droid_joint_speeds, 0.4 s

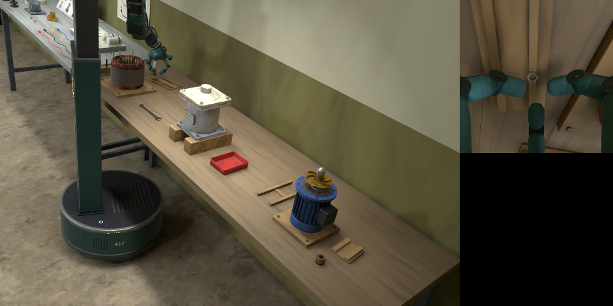R joints -70 12 63 -41 -63 -99, 269 331 48, 0 -1 -100, -100 -9 0, 26, tips 0 -21 136, 19 11 137, -18 11 137. Torso joints 834. Base. Camera -241 -1971 986, 35 79 -51, 94 -33 13

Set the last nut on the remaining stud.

[0.04, 0.15, -0.53, -0.15, 0.33, 0.27, 0.82, 0.000, 0.000, 0.000, 0.000, 0.000, 0.000, 0.000, 0.000, 0.000, 0.000, 0.000, 0.000, 0.000]
